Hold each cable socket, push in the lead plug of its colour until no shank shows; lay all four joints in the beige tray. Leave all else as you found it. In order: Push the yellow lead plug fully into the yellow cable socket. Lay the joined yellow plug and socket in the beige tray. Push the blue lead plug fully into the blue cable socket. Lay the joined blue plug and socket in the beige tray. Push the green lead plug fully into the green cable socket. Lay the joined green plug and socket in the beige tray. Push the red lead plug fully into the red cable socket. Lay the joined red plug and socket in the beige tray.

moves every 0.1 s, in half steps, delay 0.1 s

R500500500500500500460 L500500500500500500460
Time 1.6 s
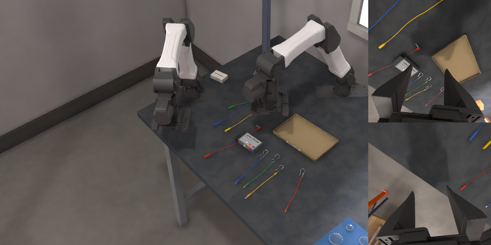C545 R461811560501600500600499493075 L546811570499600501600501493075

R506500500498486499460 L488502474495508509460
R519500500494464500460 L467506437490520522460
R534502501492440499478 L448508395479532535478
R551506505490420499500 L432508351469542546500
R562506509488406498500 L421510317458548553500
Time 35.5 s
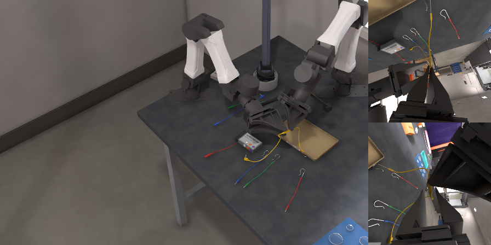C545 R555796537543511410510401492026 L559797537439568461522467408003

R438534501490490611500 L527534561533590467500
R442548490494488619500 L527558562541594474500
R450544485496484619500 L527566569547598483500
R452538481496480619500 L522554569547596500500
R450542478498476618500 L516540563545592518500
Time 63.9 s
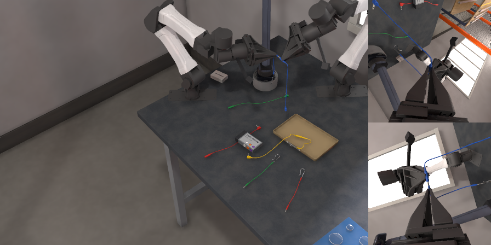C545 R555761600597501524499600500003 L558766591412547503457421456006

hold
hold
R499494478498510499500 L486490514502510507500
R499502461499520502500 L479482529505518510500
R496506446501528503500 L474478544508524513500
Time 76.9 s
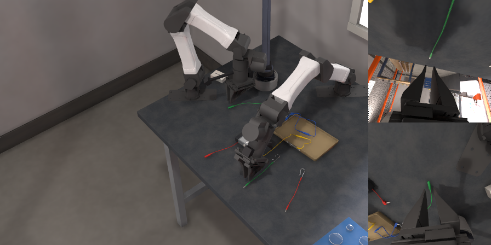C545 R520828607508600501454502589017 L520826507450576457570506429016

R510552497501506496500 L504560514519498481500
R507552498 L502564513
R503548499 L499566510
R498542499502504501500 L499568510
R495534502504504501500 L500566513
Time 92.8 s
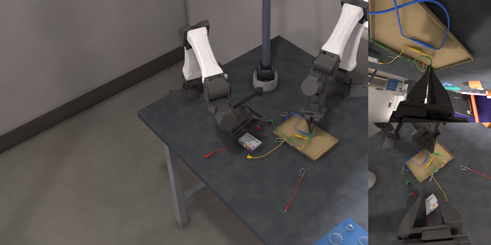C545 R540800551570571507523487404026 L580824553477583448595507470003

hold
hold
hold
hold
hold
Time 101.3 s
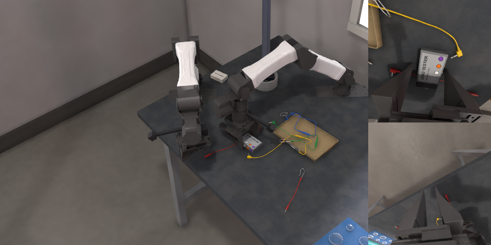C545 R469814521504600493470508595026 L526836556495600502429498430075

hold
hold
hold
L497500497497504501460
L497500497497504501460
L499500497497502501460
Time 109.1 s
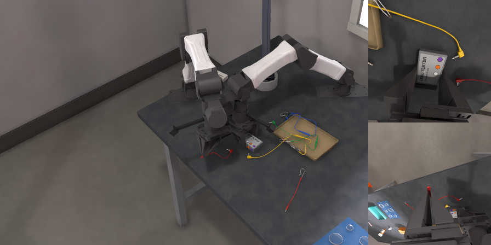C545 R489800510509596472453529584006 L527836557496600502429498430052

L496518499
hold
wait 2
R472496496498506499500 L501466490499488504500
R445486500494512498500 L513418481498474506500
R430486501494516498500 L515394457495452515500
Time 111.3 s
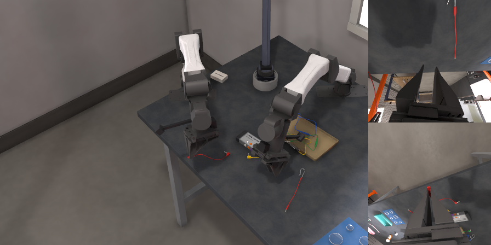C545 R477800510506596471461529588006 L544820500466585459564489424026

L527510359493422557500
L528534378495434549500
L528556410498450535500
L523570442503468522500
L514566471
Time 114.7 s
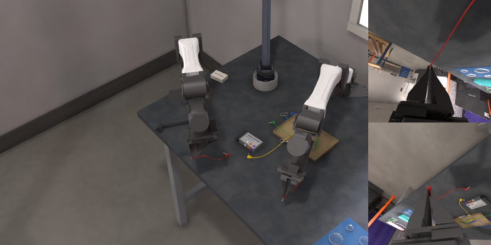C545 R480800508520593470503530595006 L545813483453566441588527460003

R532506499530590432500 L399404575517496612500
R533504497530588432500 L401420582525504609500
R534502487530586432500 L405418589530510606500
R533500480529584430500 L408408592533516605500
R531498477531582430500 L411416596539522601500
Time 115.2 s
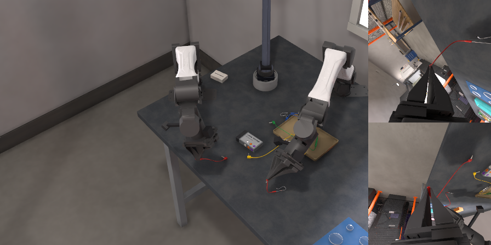C545 R483800506535588467551511585006 L533807495429544445565571473003

R531498477534580429500 L412432598544528596500
R530504481538580429500 L415442601551536590500
R531510484542578428500 L418446605553542583500
R531510485545576427500 L420450601556550575500
R531506484546574425500 L422464595556554564500
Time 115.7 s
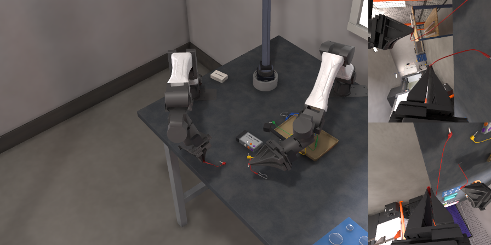C545 R486799504549579463579478557006 L521799508409517462523596488003

R531494485544570422500 L421486580554554551500
R530474487543566422500 L419498560549548536500
R528460487541564421500 L422502530536538525500
R528446487540560423500 L430502505522524514500
R526442486540556423500 L448502496
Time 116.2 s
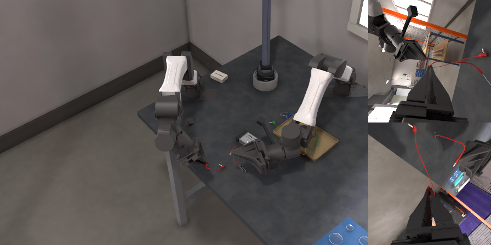C545 R489800503562568461578440518006 L509800518401502487501599512003

R526440488539552425500
R528446493535544432500 L482512496506506500500
R532456501532536439500 L489516500
R543472515525524454500
R552482527518512468500
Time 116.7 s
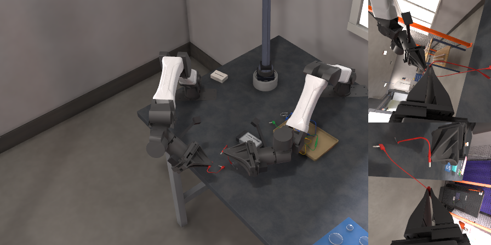C545 R492799503572555458553417483006 L504798517400499491498599513003

R548480527
R535476521500500489500
R528470512
hold
hold
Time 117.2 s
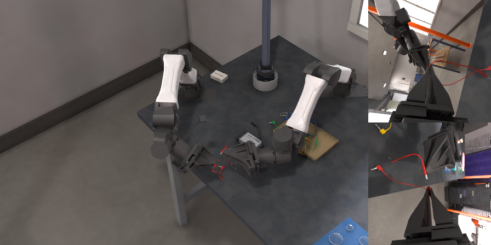C545 R498800506575552459545414474006 L504798517400499491498599513003

hold
hold
hold
hold
hold
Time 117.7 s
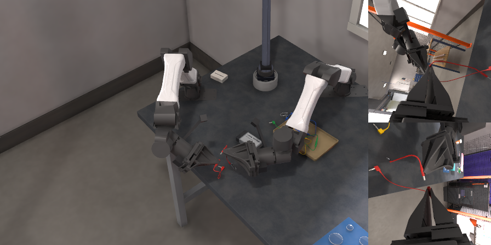C545 R498799506575551459545414475006 L504798517400499491498599513003

hold
hold
hold
hold
R502478511500498494500 L492514493510498497500
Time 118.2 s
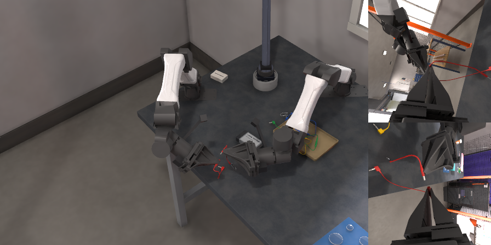C545 R498799506575551459545414475006 L504798517400499491498599513003

R498478518505500491500 L492512487513494498500
R498476523508500490500 L491510482517492500500
R501476526508498488500 L492510480517490500500
R504476525 L492510480517490500500
R503476522506498489500 L492510480
hold
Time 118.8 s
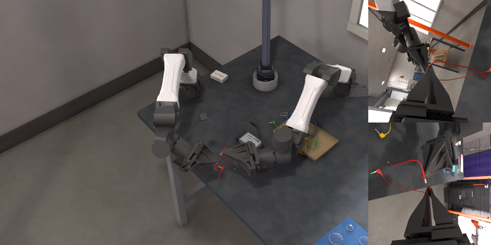C545 R498799507577550460543414473006 L504798516401499488497598518003

L494512487511494500500
R501480515 L493514489509496499500
R502480513502500494500
hold
hold
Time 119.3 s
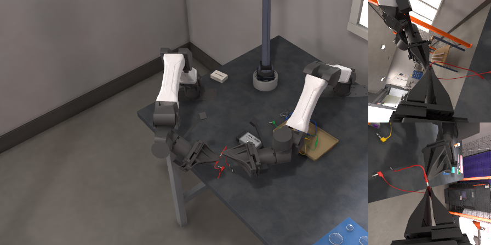C545 R498799508578550461542413472006 L504797515401499486496598520003

hold
hold
hold
hold
hold
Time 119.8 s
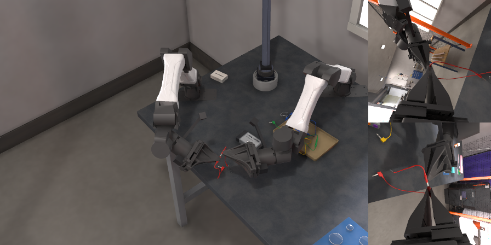C545 R498799508578550461541413472006 L504797515401499486496598520003

R503480516505500493500 L494514494509498499500
R504480518505498491500 L494512494511498500500
hold
hold
hold
hold
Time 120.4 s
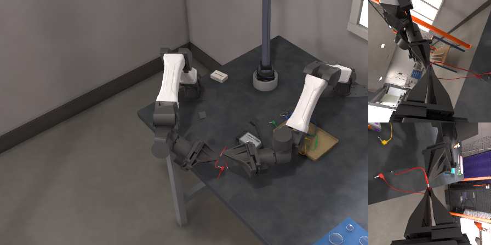C545 R498798509578549462541413471006 L504797514401499486496597523003

R502482513
hold
hold
hold
hold
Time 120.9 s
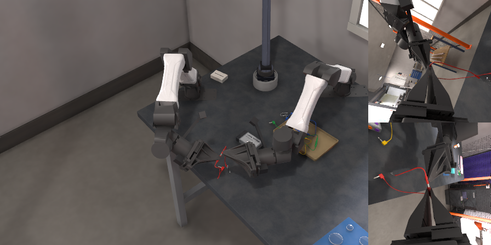C545 R498798509578549462540413471006 L504797514401499486496597523003

hold
hold
hold
hold
R514484520505494491500 L500510477503490499500
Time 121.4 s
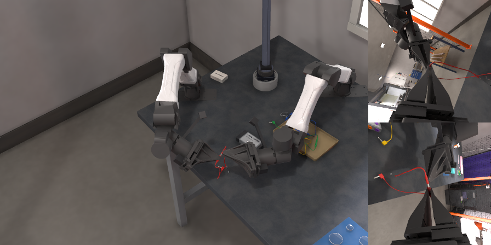C545 R498798509579549462540413471006 L504797514401499486496597523003

R528484529507490487500 L506510460501480498500
R539478539510484484500 L510512442501472496500
R548472549514482479500 L513518428501464496500
R557466561519478475500 L516524414502458494500
R564460570523476470500 L521530399503450492500
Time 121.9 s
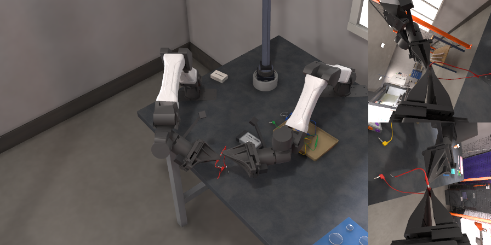C545 R499798509579549464540413471006 L504797513401499484495597523003

R567456575524476468500 L524532392503446492500
R569454575525476466500 L527534389503444491500
R567454575527476467500
hold
hold
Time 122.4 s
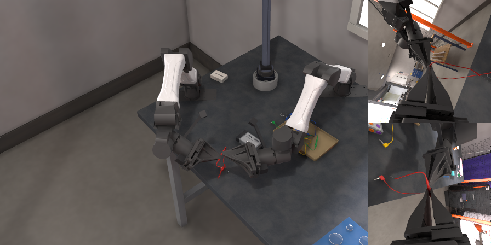C545 R501798510580548465540413472006 L505797512402499482495598521003

R544470550518484479500 L517520428504464495500
R524484528510492489500 L510508461503482499500
R506494506501498496500 L504498489500496500500
R493500489495502502500 L499492510497506501500
R490500486494504504500 L499492515497508501500
R493500489495502502500
R498498495497500501500 L501494504500504500500
R504494501501498498500 L502498494500498500500
R508494503 L503498492
hold
L503498492
hold
R506494502501498498520
hold
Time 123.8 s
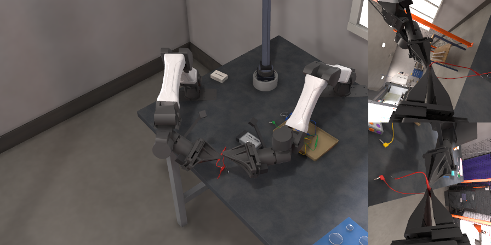C545 R500798510580549464541413473008 L504797513401499484495598521003

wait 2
R501494503 L506496494498496499500
R483492507503496497500 L532492494487486489500
R462488510 L565490497472472477500
R446482502 L603502509460460458500
R441482492499498497500 L637504521449452440500
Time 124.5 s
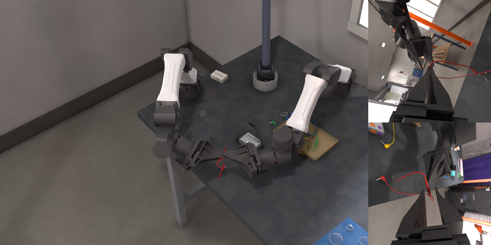C545 R498797510580549465541413472026 L507799514402503480499598519003

R450492491 L656506534441452426500
R469500498 L662520547440456413500
R490504503504498495500 L663542560446466402500
L662566570455474393500
L659578578464484387500
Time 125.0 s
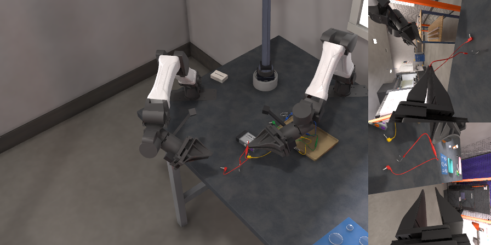C545 R491795509579549464542413473026 L529796521414524455530595494003

L657574583467494382500
L652554579469502385500
L650532572468508387500
L647524571470516387500
L644522568474522387500
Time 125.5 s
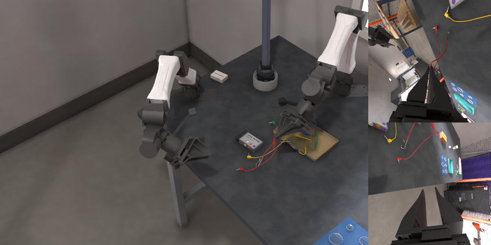C545 R491795509579549464541413473026 L550800531437552442573565479003

L640520560475526391500
L632516551477526398500
L628530539474520417500
L625552531475510438500
L615580528480500461500
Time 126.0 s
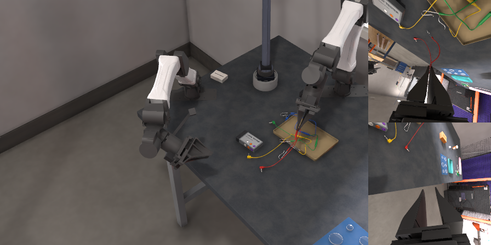C545 R491795509579549464541413473026 L568803539461569439591520465003

L606612536491492478500
L590612534498488487500
L570586525500488494500
L541546510
L520514497491494501500
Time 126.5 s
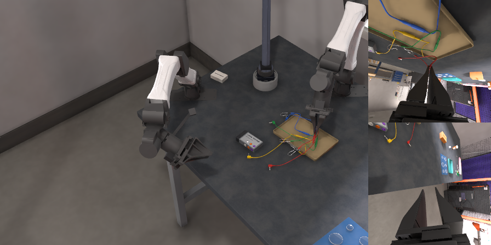C545 R491795509579549464541413473026 L585822548475576440594506468003

hold
hold
hold
hold
hold
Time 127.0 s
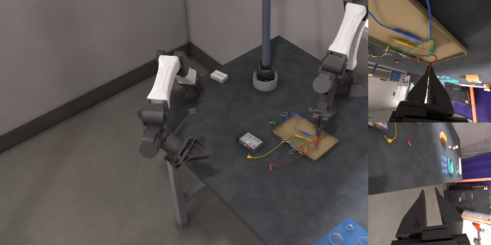C545 R491795509579549464541413473026 L586823548475574438595506469003

L508502496493502502500
L511508500492504504500
L518518504492506506500
L525526507
L525534509494504504500
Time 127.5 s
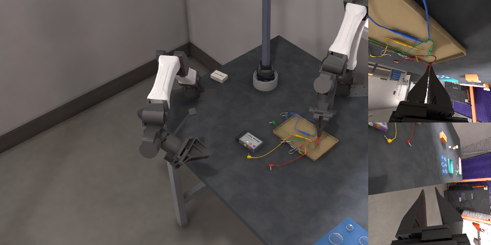C545 R491795509579549464541413473026 L588825548474574437595506468003

L521536507497502503500
L514538507499502502500
L512536508502500501500
L507528505
L506522502502500501514
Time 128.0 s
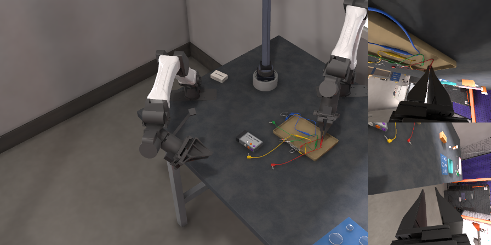C545 R491795509579549464541413473026 L591831551474574438595507468003

L504518501
L504514501
L504510501500502500500
hold
hold
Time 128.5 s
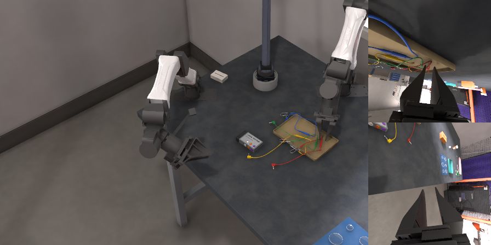C545 R491795509579549464541413473026 L592832551474574438595507468017

hold
hold
hold
hold
hold
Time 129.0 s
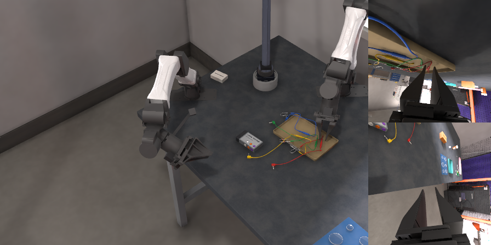C545 R491795509579549464541413473026 L592832551474574438595507468017

hold
hold
hold
hold
hold
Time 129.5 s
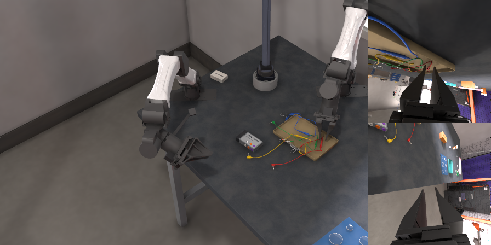C545 R491795509579549464541413473026 L592832551474574438595507468017

L509486518509504493500
L516464531517508483500
L521436542526518469500
L522406540530528458500
L512386526531538449500
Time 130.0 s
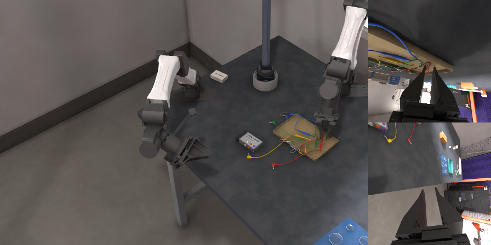C545 R491795509579549464541413473026 L593829553476579443594504466017

L503392520530544445500
L500416519532544446500
L497444516531540449500
L495462509525532460500
L491470501516522472500
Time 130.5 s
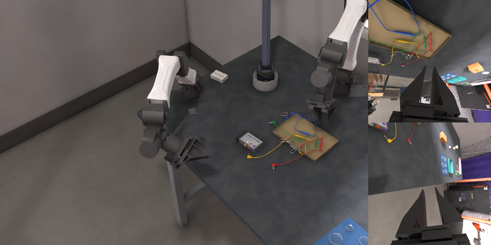C545 R491795509579549464541413473026 L589811551483587454585489448017

L492478497
L496486499
L499492502503506491500
hold
hold
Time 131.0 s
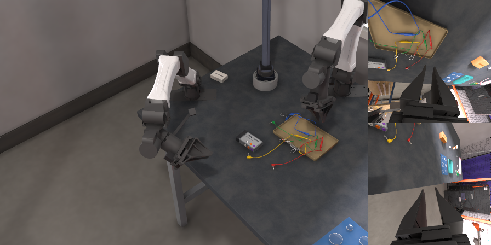C545 R491795509579549464541413473026 L587808551487591460580486442017

hold
hold
hold
hold
hold
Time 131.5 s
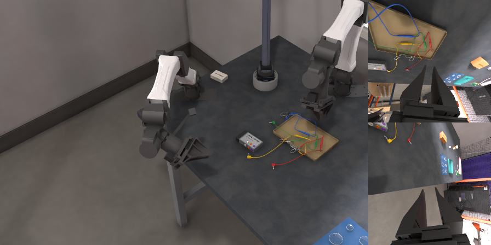C545 R491795509579549464541413473026 L587808551487591460580485441017

hold
hold
hold
hold
hold
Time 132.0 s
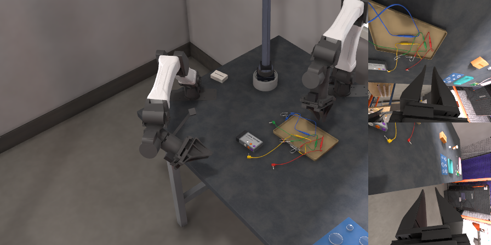C545 R491795509579549464541413473026 L587808551487591460580485441017

hold
hold
hold
